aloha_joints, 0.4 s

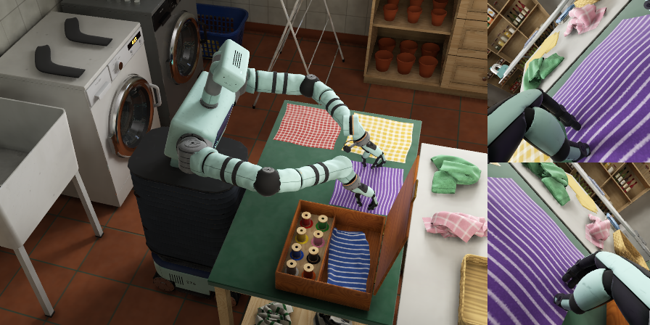R joints 109 44 -94 72 -128 63 -133, 722 -107 13, 0 0 -100, 100 0 0, 20, tips 13 28 104, 18 61 105, 3 60 105. L joints 94 41 -66 73 74 -80 80, 722 100 13, 2 -1 -100, -100 -1 -2, 26, tips 13 -10 105, 17 -40 105, 4 -58 105. Torso joints 114. Base. Camera 791 -1501 1550, -25 67 -69, 95 30 -5
[1.634, 0.710, -1.146, 1.267, 1.297, -1.404, 1.405, 0.32, 0.013, -0.010, 0.105, 0.017, -0.040, 0.105, 0.004, -0.058, 0.105, 1.906, 0.768, -1.638, 1.262, -2.238, 1.104, -2.313, 0.25, 0.013, 0.028, 0.104, 0.018, 0.061, 0.105, 0.003, 0.060, 0.105, 0.114, 0.000, 0.000, 0.000]

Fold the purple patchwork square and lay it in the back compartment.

[1.629, 0.710, -1.148, 1.270, 1.289, -1.399, 1.406, 0.00, 0.017, -0.054, 0.089, 0.015, -0.017, 0.091, 0.004, -0.042, 0.099, 1.903, 0.766, -1.638, 1.258, -2.234, 1.103, -2.316, 0.18, 0.013, 0.034, 0.105, 0.018, 0.061, 0.105, 0.003, 0.059, 0.105, 0.114, 0.000, 0.000, 0.000]
